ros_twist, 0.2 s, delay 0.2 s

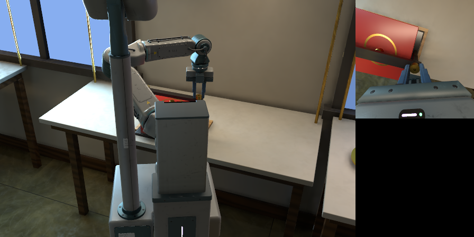R 465 -122 200, 1 1 -100, -9 -100 -1, 25. Base. Camera -1002 67 939, 86 -6 -50, -7 -100 0

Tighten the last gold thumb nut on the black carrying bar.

twist: {linear: {x: 0.002, y: 0.000, z: 0.000}, angular: {x: 0.00, y: 0.01, z: -0.15}}
gripper: {position: 0.014}
cmd_vel: {linear: {x: 0.000, y: 0.000}, angular: {z: 0.00}}
